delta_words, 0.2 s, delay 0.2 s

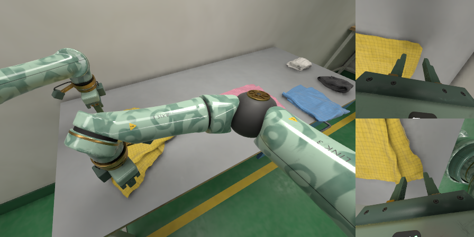R -144 410 153, -3 100 3, 71 4 -70, 42. L -312 413 422, -4 99 10, -44 -11 89, 42. Base. Head 0 48. Camera 623, 0 74 67, 100 0 0

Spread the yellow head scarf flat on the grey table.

R left 1 down 11 away 1 tipnear 1 L right 1 down 10 near 2 tipnear 1 tipright 1 B500500500 E500500
